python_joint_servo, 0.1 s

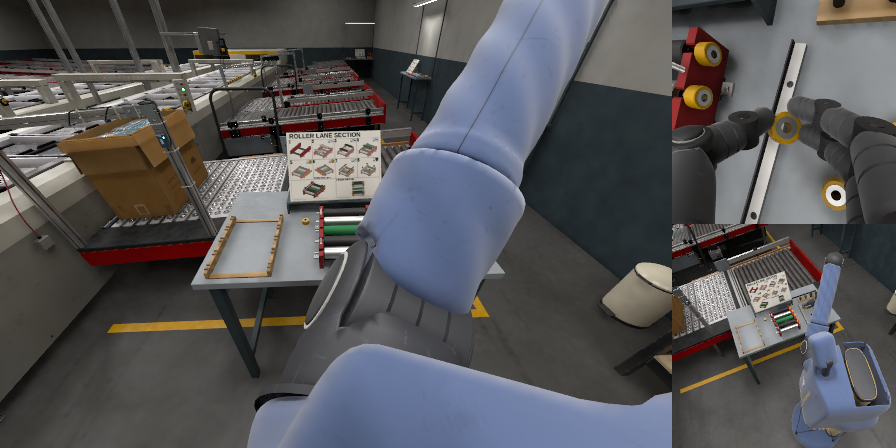R joints 26 135 -121 111 33 9 -123, 16 -956 77, 50 -32 -81, -84 -41 -36, 16, tips 0 -21 175, 15 12 174, -15 24 178. Torso joints 673. Base. Head -74 37. Camera 73 -92 654, 22 -77 -60, -96 -28 0
arm.servo_j([0.450, 2.353, -2.109, 1.930, 0.580, 0.154, -2.154])
arm.gripper.move(0.016)
arm.move_thumb(0.000, -0.021, 0.175)
arm.move_index(0.015, 0.012, 0.174)
arm.move_middle(-0.015, 0.024, 0.178)
torso.move(0.673)
base.move(0.000, 0.000, 0.000)
head.move(-1.288, 0.640)

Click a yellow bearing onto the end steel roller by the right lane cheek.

arm.servo_j([0.557, 2.383, -2.174, 1.941, 0.610, 0.298, -1.905])
arm.gripper.move(0.000)
arm.move_thumb(0.000, -0.001, 0.166)
arm.move_index(0.015, 0.005, 0.171)
arm.move_middle(-0.015, 0.000, 0.169)
base.move(0.000, 0.000, -0.001)
head.move(-1.287, 0.640)
